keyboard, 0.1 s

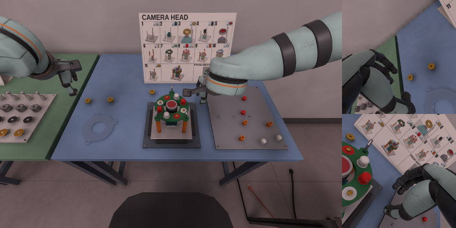R 101 364 323, -1 100 0, 2 0 100, 30, tips 12 18 105, 20 61 105, 5 61 105. L -284 306 315, 1 100 0, 35 0 -94, 25, tips 13 -13 91, 13 -66 91, 5 -36 63. Base. Head 0 48. Camera 508, 0 82 58, 100 0 0

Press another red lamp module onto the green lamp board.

R> d20 f9 w4 e3
